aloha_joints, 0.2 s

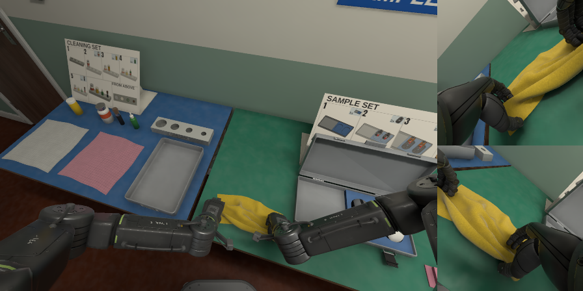R joints 59 44 -127 119 2 -70 132, 315 -166 25, -11 14 -99, 95 -27 -14, 37, tips 12 15 104, 18 64 105, 3 64 105, -11 64 102, -23 66 92. L joints 38 26 -101 102 -14 -66 91, 370 1 20, 13 -4 -99, -95 29 -14, 37, tips 13 -15 105, 18 -64 105, 3 -64 105, -10 -64 102, -23 -65 92. Torso joints 865. Base. Head 0 52. Camera 128 -1 728, 61 0 -79, 0 -100 0
[0.656, 0.450, -1.765, 1.774, -0.244, -1.158, 1.594, 0.46, 0.013, -0.015, 0.105, 0.018, -0.064, 0.105, 0.003, -0.064, 0.105, -0.010, -0.064, 0.102, -0.023, -0.065, 0.092, 1.021, 0.774, -2.221, 2.070, 0.043, -1.224, 2.306, 0.46, 0.012, 0.015, 0.104, 0.018, 0.064, 0.105, 0.003, 0.064, 0.105, -0.011, 0.064, 0.102, -0.023, 0.066, 0.092, 0.865, 0.000, 0.000, 0.000, 0.000, 0.909]

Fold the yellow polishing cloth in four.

[0.650, 0.459, -1.768, 1.794, -0.251, -1.171, 1.595, 0.46, 0.013, -0.014, 0.105, 0.018, -0.064, 0.105, 0.003, -0.064, 0.105, -0.010, -0.065, 0.102, -0.023, -0.066, 0.092, 0.992, 0.787, -2.195, 2.085, 0.028, -1.241, 2.291, 0.46, 0.012, 0.014, 0.104, 0.018, 0.064, 0.105, 0.003, 0.064, 0.105, -0.011, 0.064, 0.102, -0.023, 0.065, 0.092, 0.865, 0.000, 0.000, 0.000, -0.002, 0.909]
